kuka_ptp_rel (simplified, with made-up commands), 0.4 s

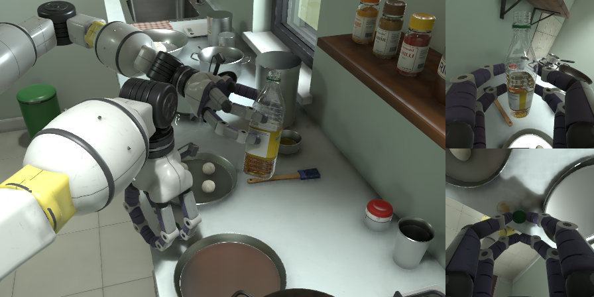R joints 104 -12 -94 67 -75 90 -68, 618 243 956, 0 -1 -100, 84 -54 0, 29, tips 29 -28 234, 29 27 234, -29 9 228, -29 -10 228. L joints -45 95 42 117 -136 7 -26, 815 518 1103, 89 -42 -17, -36 -89 27, 64, tips 29 45 233, 29 -45 233, -29 -44 233, -29 46 233. Torso joints 557. Camera 884 -407 1678, -15 80 -58, 98 19 0

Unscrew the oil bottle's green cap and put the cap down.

R: PTP_REL {A1 -0.45, A2 0.10, A3 -1.09, A4 0.68, A5 -0.20, A6 -1.40, A7 0.58}
R: GRIP(14.0)
L: PTP_REL {A1 -0.02, A2 -0.04, A3 0.02, A4 0.00, A5 -0.07, A6 -0.01, A7 0.05}
L: GRIP(49.6)
